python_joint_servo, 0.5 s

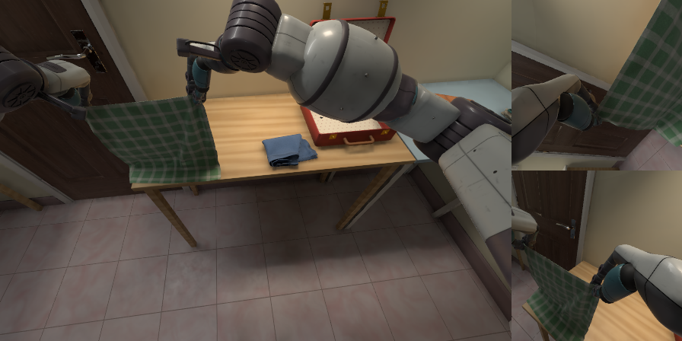R joints 94 32 -63 120 45 -74 68, 687 94 281, 7 37 -93, 95 26 17, 0, tips 20 51 153, 31 64 155, 4 57 153. L joints 63 61 -26 129 30 -89 24, 683 386 264, 23 44 -87, -97 16 -17, 0, tips 20 -53 153, 31 -65 156, 5 -59 152. Torso joints 434. Base. Head -6 54. Camera 210 -7 598, 59 -6 -81, -10 -99 0
right.servo_j([1.645, 0.564, -1.096, 2.089, 0.781, -1.288, 1.193])
right.gripper.move(0.000)
right.move_thumb(0.020, 0.051, 0.153)
right.move_index(0.031, 0.064, 0.155)
right.move_middle(0.004, 0.057, 0.153)
left.servo_j([1.093, 1.062, -0.448, 2.250, 0.516, -1.558, 0.414])
left.gripper.move(0.000)
left.move_thumb(0.020, -0.053, 0.153)
left.move_index(0.031, -0.065, 0.156)
left.move_middle(0.005, -0.059, 0.152)
torso.move(0.434)
base.move(0.000, 0.000, 0.000)
head.move(-0.104, 0.942)

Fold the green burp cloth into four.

right.servo_j([1.680, 0.568, -1.079, 2.170, 0.815, -1.364, 1.248])
right.move_thumb(0.026, 0.086, 0.137)
right.move_index(0.028, 0.037, 0.142)
right.move_middle(0.007, 0.049, 0.148)
left.servo_j([1.095, 1.112, -0.396, 2.330, 0.590, -1.621, 0.436])
left.move_thumb(0.026, -0.088, 0.136)
left.move_index(0.028, -0.037, 0.142)
left.move_middle(0.007, -0.052, 0.149)
torso.move(0.435)
